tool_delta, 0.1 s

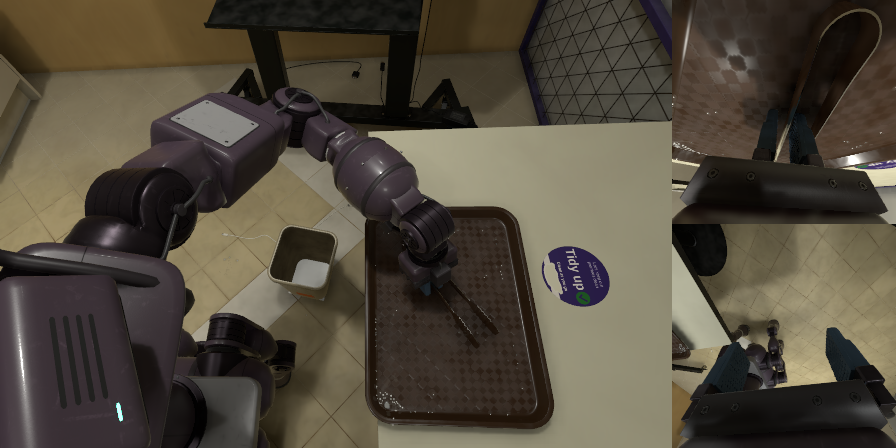R 157 564 -359, 0 100 1, -1 1 -100, 94. L 132 762 259, 13 97 -21, 87 -1 49, 18. Camera 1537, -6 89 46, 100 7 0

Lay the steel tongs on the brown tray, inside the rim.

R500500500 L498499484
